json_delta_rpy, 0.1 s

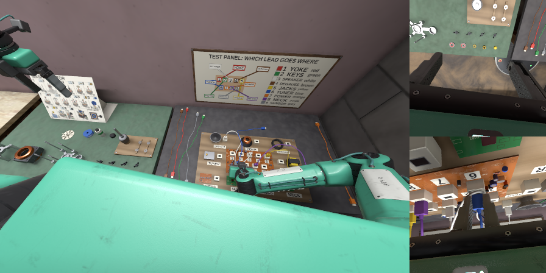R 421 -108 55, 69 5 -72, -9 100 -1, 17. L 378 582 467, 0 0 -100, 0 -100 0, 110. Base. Camera 122 16 763, 52 11 -85, 20 -98 0

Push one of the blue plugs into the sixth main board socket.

{"right": {"position": {"x": -1.0, "y": -0.2, "z": 0.0}, "grip": 0.00}}
